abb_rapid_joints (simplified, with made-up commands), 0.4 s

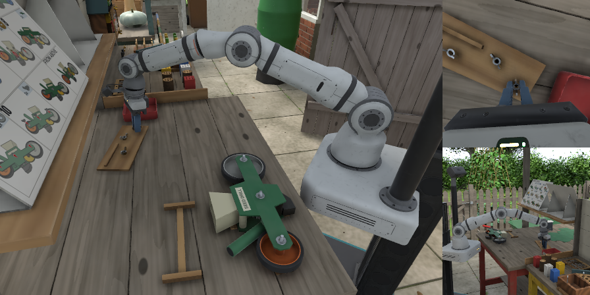R joints -17 61 48 4 67 -45, 772 231 23, 5 9 -99, 87 -50 0, 14. Torso joints 453. Base. Camera 51 865 568, 41 -71 -57, -87 -50 0
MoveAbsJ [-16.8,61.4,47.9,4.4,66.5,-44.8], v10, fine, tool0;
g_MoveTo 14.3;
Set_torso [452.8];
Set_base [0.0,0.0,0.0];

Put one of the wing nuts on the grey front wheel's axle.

MoveAbsJ [-16.5,52.8,55.0,4.4,67.8,-44.4], v200, fine, tool0;
g_MoveTo 0.0;
Set_base [0.2,0.0,0.0];
